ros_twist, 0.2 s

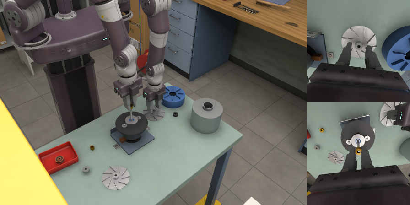R 390 9 192, 0 4 -100, 0 100 4, 17. L 331 178 38, 0 0 -100, -1 100 0, 38. Base. Camera 1041 -425 886, -57 49 -66, 64 77 2

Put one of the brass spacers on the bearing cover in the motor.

right_twist: {linear: {x: 0.000, y: 0.003, z: -0.064}, angular: {x: -0.05, y: -0.01, z: 0.00}}
right_gripper: {position: 0.000}
left_twist: {linear: {x: -0.002, y: 0.000, z: -0.051}, angular: {x: 0.00, y: 0.00, z: 0.00}}
left_gripper: {position: 0.038}
cmd_vel: {linear: {x: 0.000, y: 0.000}, angular: {z: 0.00}}
